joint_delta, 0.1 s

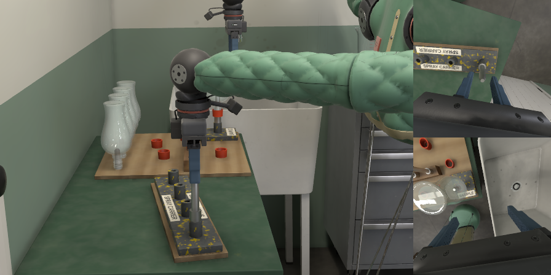R joints -9 114 7 132 -74 72 -138, 525 -437 282, 0 0 -100, 0 -100 0, 110. L joints 83 72 -86 112 -93 88 -141, 684 457 164, 0 0 -100, 1 100 0, 38. Torso joints 649. Base. Camera 706 1569 553, -4 -96 -27, -100 5 -1

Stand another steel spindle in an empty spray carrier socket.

R500500501499501500500500 L532490489508517516518500
